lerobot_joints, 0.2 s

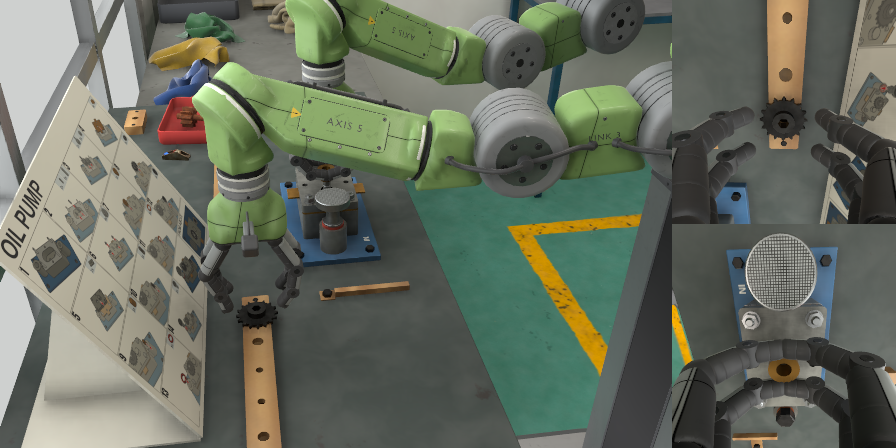R joints -14 -13 78 51 112 157 125, 491 -95 93, 0 0 -100, 100 1 0, 0, tips 18 -5 131, 18 4 131, -18 4 131, -18 -4 131. L joints -9 19 50 36 48 -132 -123, 608 119 51, 0 0 -100, 100 1 0, 53, tips 19 35 147, 18 -34 147, -18 -35 147, -18 35 147. Torso joints 819. Base. Camera 584 834 606, -10 -84 -54, -99 12 -2
{"right_j1.pos": -14.1, "right_j2.pos": -12.6, "right_j3.pos": 77.5, "right_j4.pos": 51.5, "right_j5.pos": 111.6, "right_j6.pos": 157.5, "right_j7.pos": 125.2, "right_grip.pos": 0, "right_thumb_x.pos": 18.0, "right_thumb_y.pos": -4.5, "right_thumb_z.pos": 130.6, "right_index_x.pos": 18.4, "right_index_y.pos": 3.6, "right_index_z.pos": 130.7, "right_middle_x.pos": -18.4, "right_middle_y.pos": 3.9, "right_middle_z.pos": 130.9, "right_ring_x.pos": -18.4, "right_ring_y.pos": -4.0, "right_ring_z.pos": 131.0, "left_j1.pos": -8.6, "left_j2.pos": 19.4, "left_j3.pos": 49.9, "left_j4.pos": 35.6, "left_j5.pos": 48.3, "left_j6.pos": -132.1, "left_j7.pos": -122.7, "left_grip.pos": 42, "left_thumb_x.pos": 18.6, "left_thumb_y.pos": 34.7, "left_thumb_z.pos": 147.0, "left_index_x.pos": 18.4, "left_index_y.pos": -34.5, "left_index_z.pos": 147.0, "left_middle_x.pos": -18.4, "left_middle_y.pos": -34.6, "left_middle_z.pos": 146.6, "left_ring_x.pos": -18.4, "left_ring_y.pos": 34.6, "left_ring_z.pos": 146.6, "t1.pos": 819.0, "forward.pos": 0.0, "left.pos": 0.0, "turn_left.pos": 0.0}

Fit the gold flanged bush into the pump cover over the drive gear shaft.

{"right_j1.pos": -14.2, "right_j2.pos": -13.1, "right_j3.pos": 77.3, "right_j4.pos": 51.0, "right_j5.pos": 114.6, "right_j6.pos": 154.2, "right_j7.pos": 128.2, "right_grip.pos": 0, "right_thumb_x.pos": 18.0, "right_thumb_y.pos": 3.0, "right_thumb_z.pos": 125.5, "right_index_x.pos": 18.4, "right_index_y.pos": -8.0, "right_index_z.pos": 122.6, "right_middle_x.pos": -18.4, "right_middle_y.pos": -7.1, "right_middle_z.pos": 122.9, "right_ring_x.pos": -18.4, "right_ring_y.pos": 7.0, "right_ring_z.pos": 123.0, "left_j1.pos": -8.6, "left_j2.pos": 19.4, "left_j3.pos": 49.8, "left_j4.pos": 35.6, "left_j5.pos": 48.2, "left_j6.pos": -131.9, "left_j7.pos": -122.8, "left_grip.pos": 42, "left_thumb_x.pos": 18.7, "left_thumb_y.pos": 34.7, "left_thumb_z.pos": 147.0, "left_index_x.pos": 18.4, "left_index_y.pos": -34.6, "left_index_z.pos": 147.0, "left_middle_x.pos": -18.4, "left_middle_y.pos": -34.7, "left_middle_z.pos": 146.6, "left_ring_x.pos": -18.4, "left_ring_y.pos": 34.8, "left_ring_z.pos": 146.6, "t1.pos": 819.9, "forward.pos": 0.1, "left.pos": 0.1, "turn_left.pos": 0.0}
